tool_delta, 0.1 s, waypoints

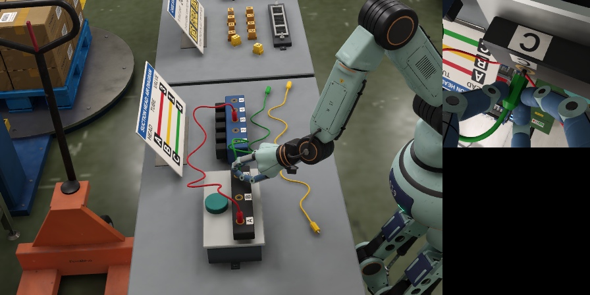R -31 1132 1195, -78 54 33, -40 -1 -92, 11, tips 0 -17 148, 7 10 147, -6 10 147. Base. Camera 1266, -5 66 75, 100 7 0

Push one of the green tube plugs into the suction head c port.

R504501502500500500489t500521489i495491496m505484494 B500500500
